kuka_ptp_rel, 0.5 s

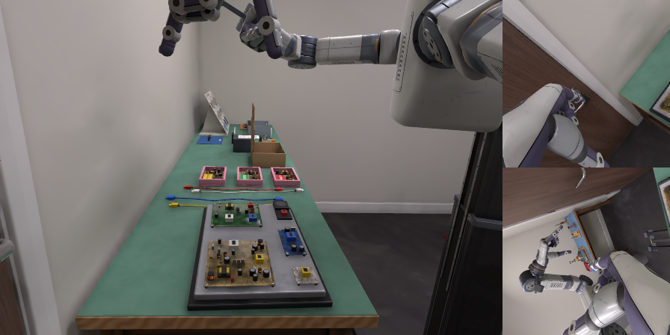R joints 86 16 -79 96 -31 40 -90, 385 209 547, -62 68 40, 14 59 -79, 72, tips 15 -12 123, 15 106 124, 6 44 74, -10 40 66, -21 39 60. L joints -34 71 77 116 87 -97 8, 357 513 462, 0 0 -100, -100 0 0, 72, tips 15 12 123, 15 -106 124, 6 -43 74, -10 -40 66, -21 -39 60. Torso joints 792. Base. Camera 219 829 442, 28 -91 -30, -95 -31 3

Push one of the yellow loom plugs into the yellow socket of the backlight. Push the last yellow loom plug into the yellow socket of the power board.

R: PTP_REL {A1 -6.69, A2 2.88, A3 2.12, A4 -0.82, A5 34.42, A6 -23.96, A7 4.20}
R: GRIP(71.7)
L: PTP_REL {A1 0.11, A2 0.33, A3 0.26, A4 -0.23, A5 0.21, A6 -0.30, A7 0.08}
L: GRIP(71.6)
SET_torso({t1 -2.8})
